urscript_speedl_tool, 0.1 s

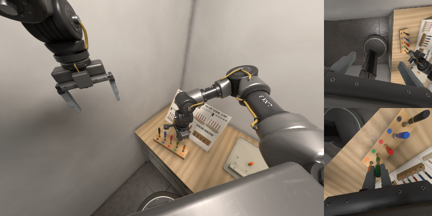R 105 614 332, 0 100 0, -32 0 95, 14. L -208 243 259, 4 100 -8, 88 0 48, 110. Base. Camera 785, 0 72 69, 100 0 0

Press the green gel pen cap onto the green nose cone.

speedl(in_tool([0.000, 0.000, 0.071, -0.02, 0.04, 0.00]), a=5) # right
rq_move(254) # right
speedl(in_tool([0.000, 0.000, 0.000, 0.00, 0.00, 0.00]), a=5) # left
rq_move(0) # left
set_base([0.000, 0.000, 0.00])
